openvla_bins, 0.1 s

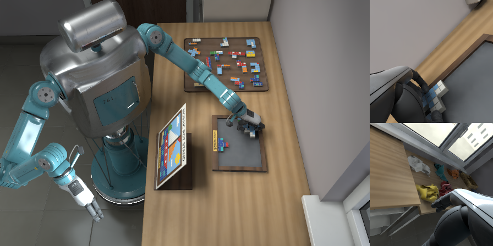R -316 271 1124, 2 58 82, 65 62 -45, 96, tips 15 -12 123, 21 106 124, 4 106 125. L 291 34 1518, 1 57 82, -100 -3 4, 26, tips 17 -19 107, 17 -74 108, 7 -45 63. Base. Camera 1299, -2 -58 -82

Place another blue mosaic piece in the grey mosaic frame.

128 128 128 128 128 128 255 128 128 128 128 128 128 128 128 128 128 129 128 128 127 128 28 128 128 128 128 128 128 128 128 128 128 128 128
